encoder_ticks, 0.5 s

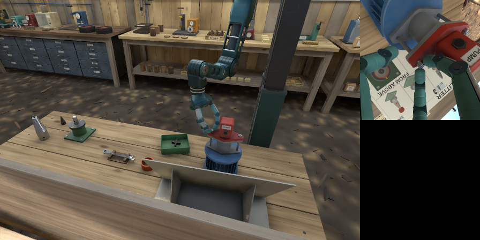R joints -71 11 100 4 -109 -67, 114 409 205, -53 45 -72, -55 47 70, 34, tips 0 -46 153, 13 8 153, -13 8 153. Torso joints 833. Base. Camera 3 1066 692, 29 -78 -56, -94 -34 -1
1241,2176,3183,2093,804,1284,34,0,-46,153,13,8,153,-13,8,153,833,0,0,2048

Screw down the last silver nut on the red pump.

1235,2163,3222,2094,780,1344,32,0,-45,152,12,7,153,-13,7,152,833,0,0,2048
